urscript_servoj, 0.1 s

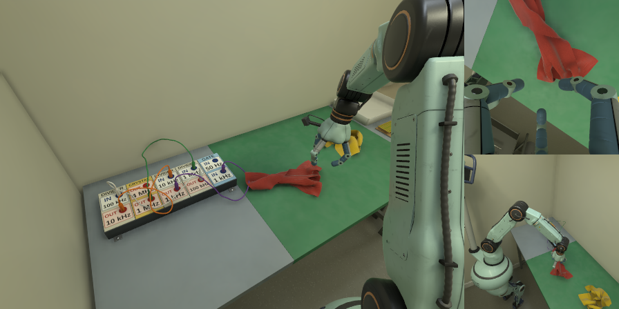R joints 65 29 98 16 57 34, 221 -434 150, 5 13 -99, -32 -94 -14, 62, tips 0 -39 141, 34 19 141, -34 19 141. Torso joints 273. Base. Camera 136 206 671, 43 -62 -66, -81 -58 1
servoj([1.1327, 0.5089, 1.7032, 0.2709, 0.9877, 0.5968])
rq_move(143)
set_thumb([0.000, -0.039, 0.141])
set_index([0.034, 0.019, 0.141])
set_middle([-0.034, 0.019, 0.141])
set_torso([0.273])
set_base([0.000, 0.000, 0.0000])

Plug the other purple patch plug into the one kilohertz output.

servoj([1.1463, 0.4173, 1.7735, 0.2635, 1.0174, 0.5919])
set_middle([-0.034, 0.020, 0.141])
set_base([0.000, 0.000, -0.0003])
